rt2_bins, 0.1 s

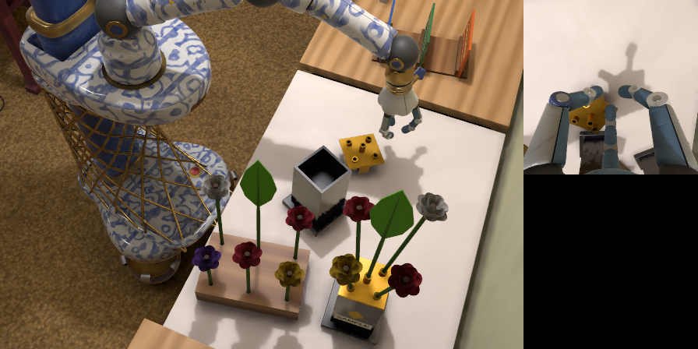R 673 260 106, 14 5 -99, 80 -60 8, 28, tips 0 -22 146, 19 11 146, -19 11 146. Base. Camera 901 -631 1239, -31 44 -84, 82 58 0

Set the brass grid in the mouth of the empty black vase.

0 128 128 128 128 128 128 204 128 128 128 128 128 128 128 128 128 128 128 128
